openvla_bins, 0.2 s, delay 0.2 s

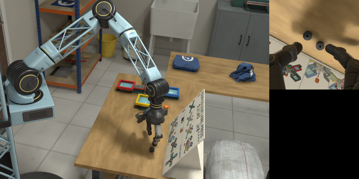R 92 236 1614, -5 87 49, -33 -48 81, 52, tips 0 -39 175, 30 124 157, 0 36 178, -30 125 157. Base. Camera 1117, 7 -85 -52

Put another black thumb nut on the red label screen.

128 131 128 128 128 128 88 128 128 128 128 128 128 128 128 128 128 128 128 128 128 128
